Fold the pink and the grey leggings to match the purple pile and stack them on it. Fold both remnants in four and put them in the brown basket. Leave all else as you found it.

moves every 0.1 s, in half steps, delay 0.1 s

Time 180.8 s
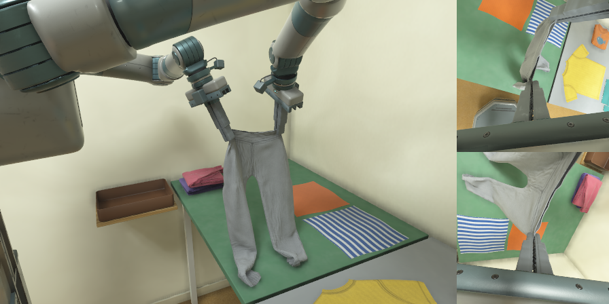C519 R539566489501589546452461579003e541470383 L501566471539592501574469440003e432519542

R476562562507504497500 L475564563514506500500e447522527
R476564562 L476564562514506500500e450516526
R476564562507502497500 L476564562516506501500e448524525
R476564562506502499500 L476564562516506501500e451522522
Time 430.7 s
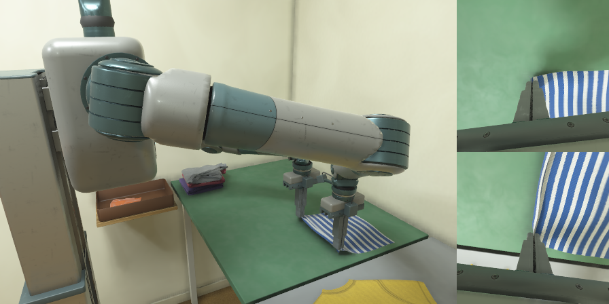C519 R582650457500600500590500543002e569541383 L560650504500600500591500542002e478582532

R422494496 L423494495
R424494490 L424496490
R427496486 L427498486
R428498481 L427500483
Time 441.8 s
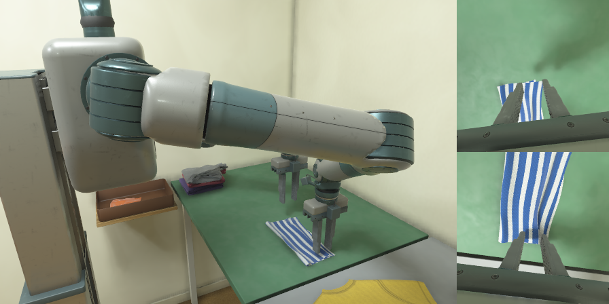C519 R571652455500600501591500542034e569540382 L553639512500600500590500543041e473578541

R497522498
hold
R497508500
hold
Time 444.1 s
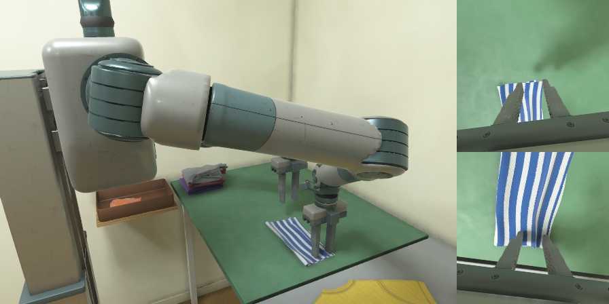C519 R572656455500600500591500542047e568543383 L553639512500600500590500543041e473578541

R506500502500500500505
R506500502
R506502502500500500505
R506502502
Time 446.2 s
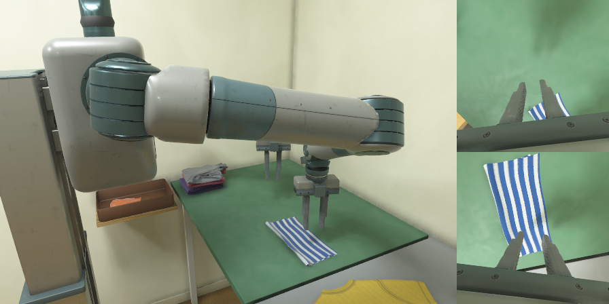C519 R565639469501600500600499500039e568535392 L539626535500600500600500494030e457566560

R468490546498548499500 L472484539500544500500
R468492546498548499500 L473486535500544500497e477472526
R467494547500548497500 L474486533500544500497
R467494547500548497497 L477488530500544500500
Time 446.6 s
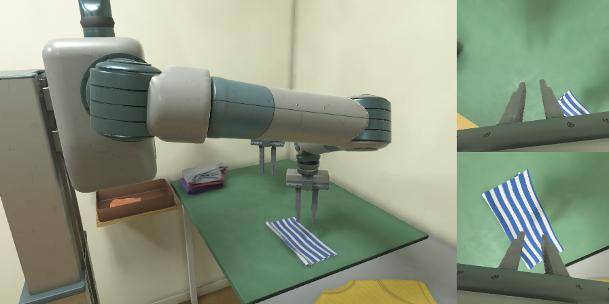C519 R561637476501600499597499474035e566536400 L535623542500600500595500470027e453562565

R467494547500548497500 L479488529500544500500
R469494547501550498500 L480488528500544500500
R468494549500548500500e476508552 L482490529500544500500
R470496550500548500500e474508555 L482494526500544500500
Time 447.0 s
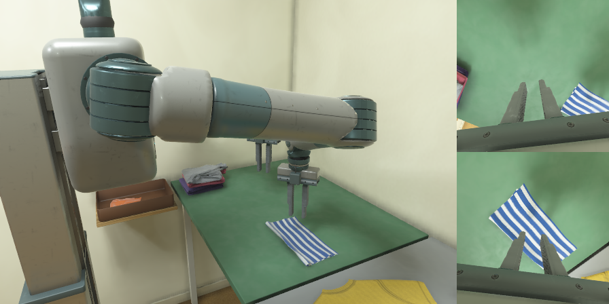C519 R556637484502600498586497450032e563537408 L532622547500600499585499448027e449559568

R470498550498548499500 L483496527502546501500
R468502549500548497497 L483496527502546501500
R468510549498548496500 L485496528500546500500
R470518550498548496500 L486496527500546500500
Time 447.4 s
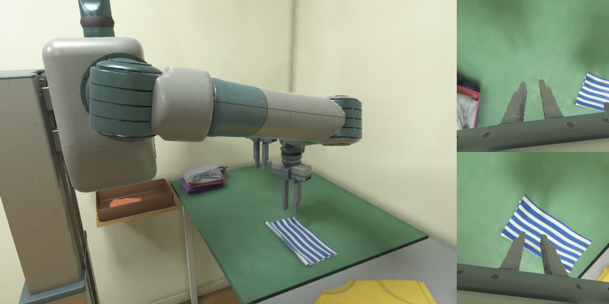C519 R551637492502600497570497429029e558539416 L530622551500600500570500428027e446556570

R471528548498546496500 L487496522500546500500
R473532545498542496500 L488498521500542500500
R478530536498534496500 L490498518500534500500
R484524526500526497500 L492498511500526500500
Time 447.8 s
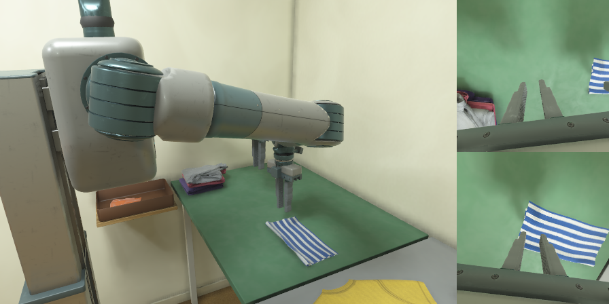C519 R547641500503600494551494414029e551544425 L528621555500600499551500414027e444554571

R490514515500516497500 L494496505501516498500
R494506505501508498500 L497496500
hold
hold
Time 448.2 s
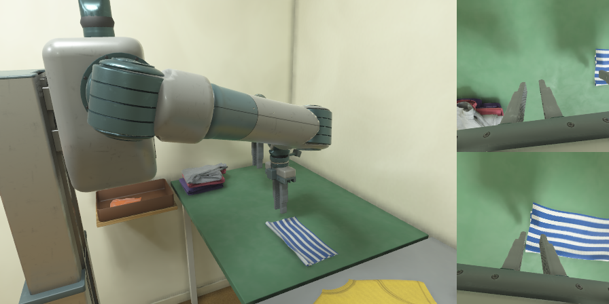C519 R545644503503600494543493410029e549545428 L527621557500600500542500409027e443554572

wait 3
R500498497
R501498496 L501496496
hold
hold
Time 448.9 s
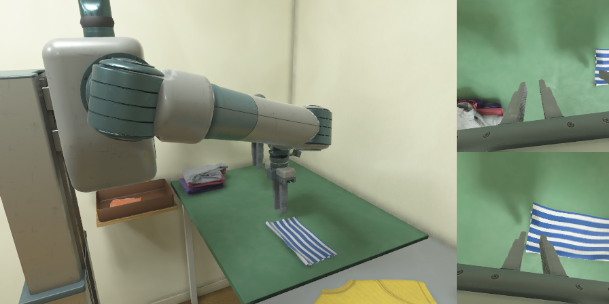C519 R545644503503600494543493410029e549545427 L527621557500600500542500409027e443554572

hold
hold
R501506496
R499516494
R500524493e491514506 L498498496
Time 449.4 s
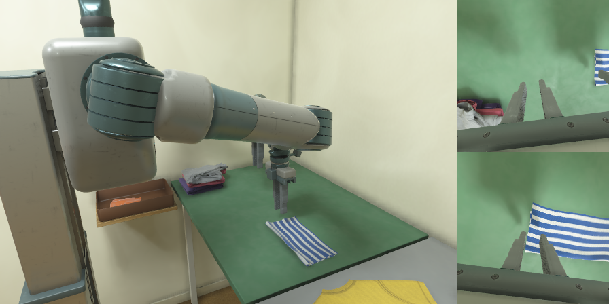C519 R545645503503600494543493410029e549546427 L527621557500600500542500409027e443554572

R500526493
R500526493500502500500
R499526494
R499518494
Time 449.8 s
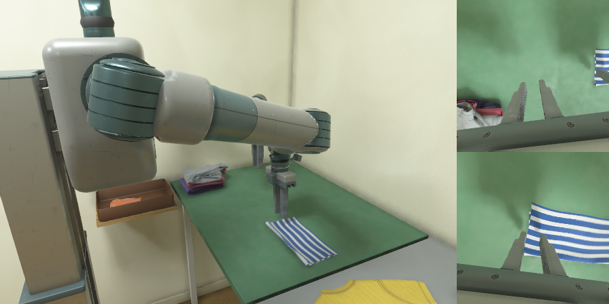C519 R546649502503600494542493410029e548548428 L527621557500600500542500409027e443554572

hold
R498502496
hold
hold
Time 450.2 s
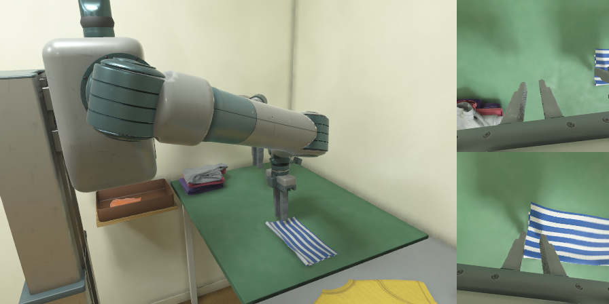C519 R546651502503600494542493409029e548549428 L527621557500600500542500409027e443554572

hold
R500500497
R500510497
R500520497500498500500
R498520499
R498514499
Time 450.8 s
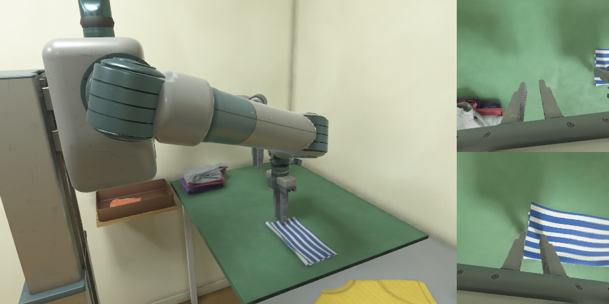C519 R546653502503600494542493410029e547551428 L527621557500600500542500409027e443554572

R500508497
R498506496
hold
R500504497
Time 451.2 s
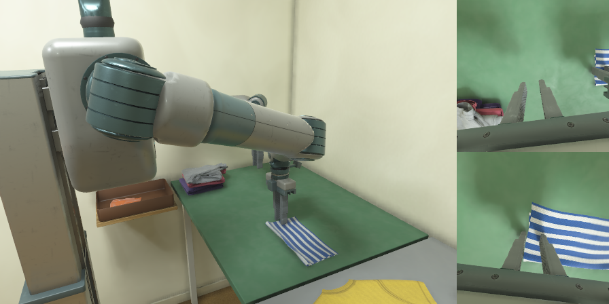C519 R545655502503600494543493410029e546552428 L527621557500600500542500409027e443554572

R500504497
R500504497
R500504497
hold
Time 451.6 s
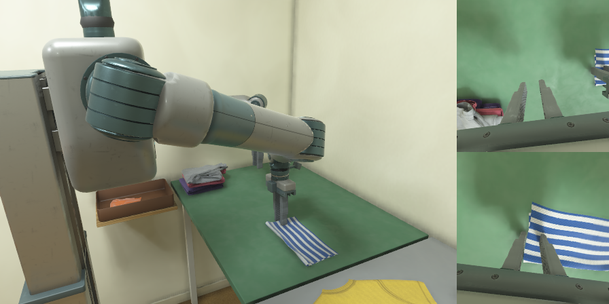C519 R545656502503600494543493410029e546553428 L527621557500600500542500409027e443554572

hold
hold
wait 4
R501500496498502499497
R502500494
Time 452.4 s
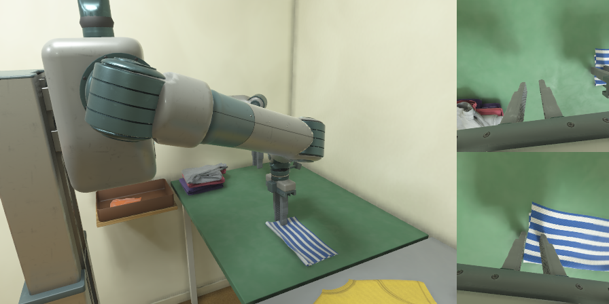C519 R545656502503600494543493410026e546553428 L527621556500600500542500409027e443554572

R503500492497502498496
R502502490495500497500
R502500490495500497495
R504500488495500497500
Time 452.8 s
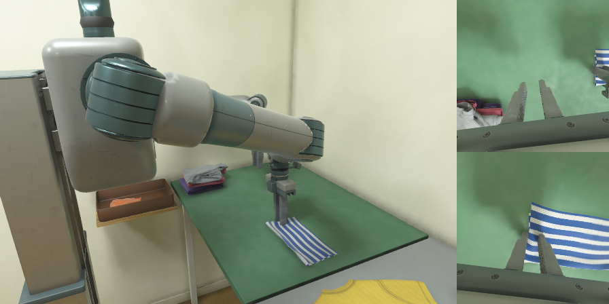C519 R546656501504600492542491410017e545553429 L527621557500600500542500409027e443554572

R504500488494500498496
R504500488494500498500
R504500488495500497493
R504500488497500498493
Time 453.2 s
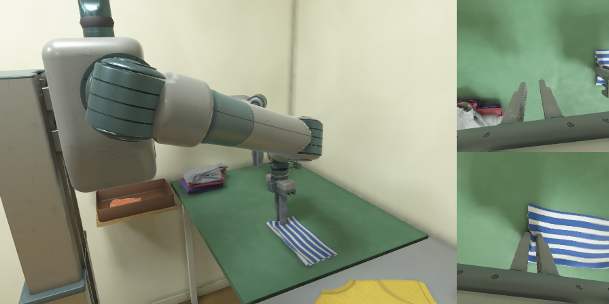C519 R546656500505599489542488410004e545552430 L527621557500600500542500409027e443554572

R501500491498500499495
hold
R499502494
hold
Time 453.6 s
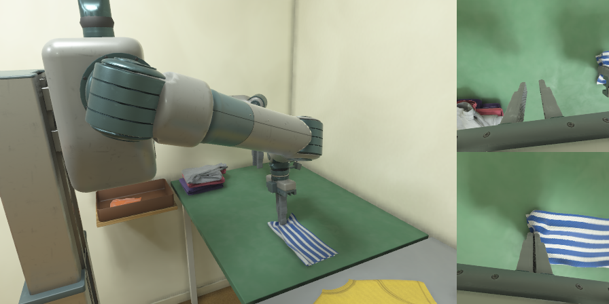C519 R547656499505599489542488410002e545552429 L527621557500600500542500409027e443554572

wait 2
R499490494
R501478491
R504462488498500499500
R505448482
R507440476500500500500
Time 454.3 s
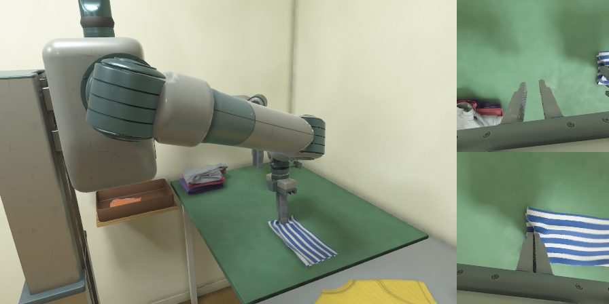C519 R547653498506599488542487410002e547550428 L527621557500600500542500409027e443554572

R511438471502500501500
R512440465505500503500
R516442460507500505500e543462452
R517448455508500506500e545464443
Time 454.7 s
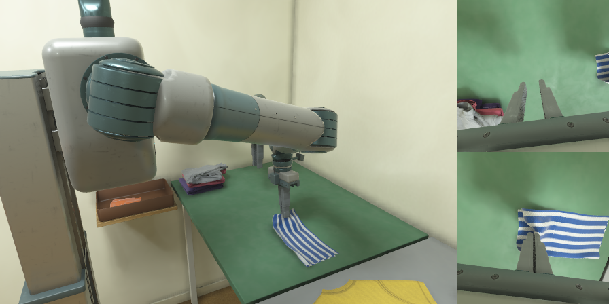C519 R549643494505599490542488410002e554544421 L527621557500600500542500409027e443554572

R519456452511500505500
R520464448514500508500
R522470444518500510500
R523476443519500511500
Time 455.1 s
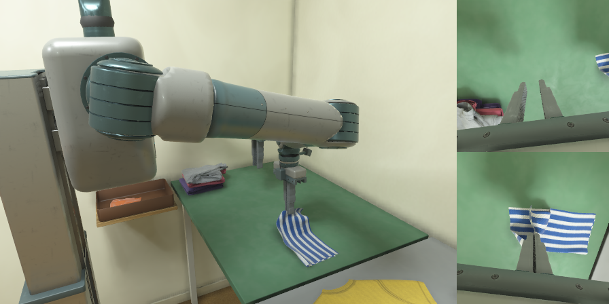C519 R552637487502600496542495410002e562539408 L527621557500600500542499409027e443554572

R521482446518500510500
R518488454516500509500
R514492463513500506500 L498498499
R509494477
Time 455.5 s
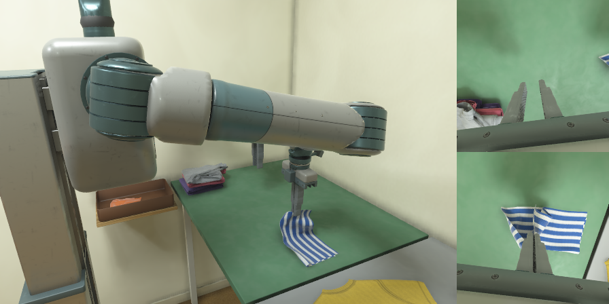C519 R556634479497600505542506410002e567539394 L527621556500600500542500409027e443554572

R505496486
hold
hold
hold
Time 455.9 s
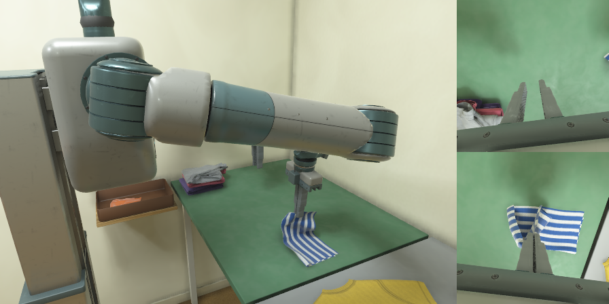C519 R557634477496600507542508410002e568539392 L527621557500600500542500409027e443554572

hold
hold
hold
hold
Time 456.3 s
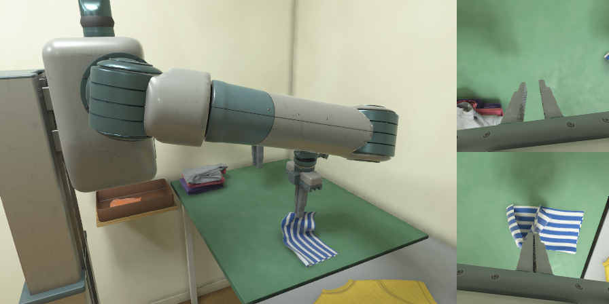C519 R557634477496600507542508410002e568539392 L527621557500600500542500409027e443554572

hold
hold
hold
R494498508498500499500
